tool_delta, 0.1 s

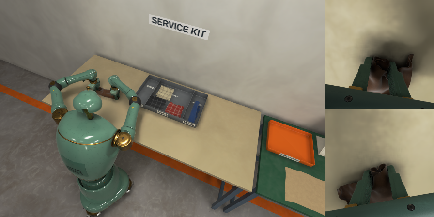R -323 1272 1113, 1 100 -1, -28 -1 -96, 29. L -522 1273 1177, -1 100 1, 29 0 96, 29. Base. Camera 1287, 5 78 62, 100 -7 0

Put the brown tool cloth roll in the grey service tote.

R500500500 L500500500500500500500 B500500500
